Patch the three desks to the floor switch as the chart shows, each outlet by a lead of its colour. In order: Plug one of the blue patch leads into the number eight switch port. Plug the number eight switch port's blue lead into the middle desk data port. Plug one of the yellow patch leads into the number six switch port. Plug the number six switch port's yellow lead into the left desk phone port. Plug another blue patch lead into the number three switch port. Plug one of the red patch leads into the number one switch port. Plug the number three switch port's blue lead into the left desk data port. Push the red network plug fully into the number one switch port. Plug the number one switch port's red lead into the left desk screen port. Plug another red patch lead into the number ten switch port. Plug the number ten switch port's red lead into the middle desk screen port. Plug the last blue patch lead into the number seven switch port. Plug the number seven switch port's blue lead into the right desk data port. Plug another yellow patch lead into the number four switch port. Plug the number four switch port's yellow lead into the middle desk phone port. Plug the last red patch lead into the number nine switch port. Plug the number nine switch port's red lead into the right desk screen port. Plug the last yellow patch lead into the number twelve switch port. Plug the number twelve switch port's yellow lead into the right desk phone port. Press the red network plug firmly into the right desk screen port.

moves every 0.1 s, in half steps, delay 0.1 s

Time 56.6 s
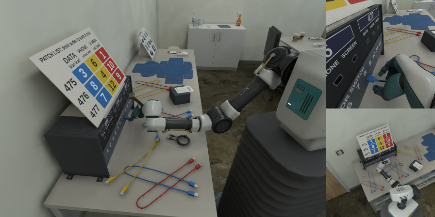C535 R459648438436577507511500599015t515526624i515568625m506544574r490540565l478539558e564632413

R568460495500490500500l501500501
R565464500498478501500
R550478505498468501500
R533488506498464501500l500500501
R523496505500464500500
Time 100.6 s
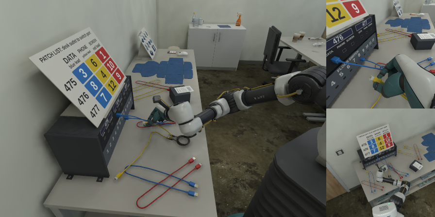C535 R482637414436576501501499600003t518534624i516558625m507545563r490543556l478542551e580619428

R424554518500506500500t500516495i502485495
R418536503t501518493i503483493
R425518499t500521492i504479491
R442502500t500523491i504477490
R460496499t500524491i504476490
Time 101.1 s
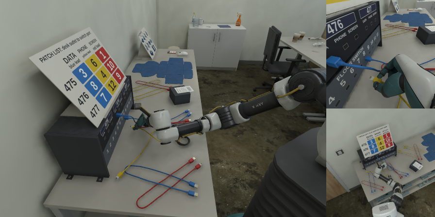C535 R464650420436577505508500600002t518534624i516558625m507545563r490543556l478542551e571627410

R477494498t500521492i503479491
Rt500514496i500486495
Rt502511497i498488496
hold
hold
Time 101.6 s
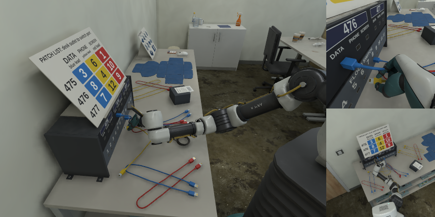C535 R458650420436577505507500600002t513534624i517558626m507545563r490543556l478542551e566627404

Rt502513496
hold
hold
R502494501
hold
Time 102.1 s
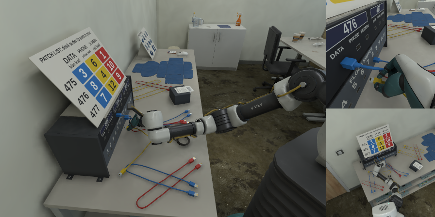C535 R458650420436576505507500600002t514534624i516558626m507545563r490543556l478542551e566627404

hold
hold
R493494498502504499500
R487492498503506497500
R485492498505508496500
